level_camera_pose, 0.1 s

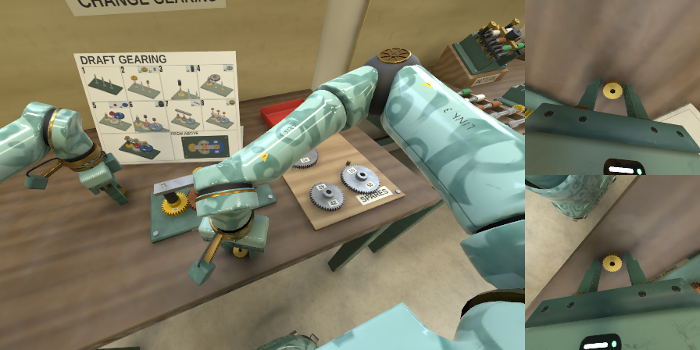R -47 406 144, 0 100 -1, -98 0 19, 44. L -384 410 292, 0 100 0, -65 0 76, 43. Base. Camera 412, 0 75 66, 100 0 0
R488602286500600499402500519044 L404603323500600500435500576043 B500500500

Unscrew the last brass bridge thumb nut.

R488601286500600499402500521044 L404603323500600500436500577043
